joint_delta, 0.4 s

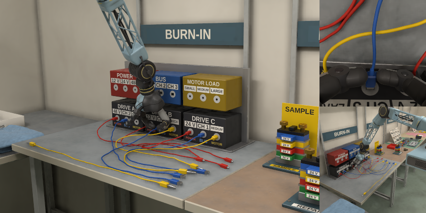R joints 5 71 8 79 4 11 -111, 904 37 897, 32 13 -94, -23 97 6, 11, tips 0 -19 157, 30 128 154, 0 15 160, -30 126 155. Torso joints 772. Camera -127 -1266 1330, 62 76 -20, 77 -63 -3

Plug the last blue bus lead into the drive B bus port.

R514506514492497527493507t500497500i500500499m500503500r500499501
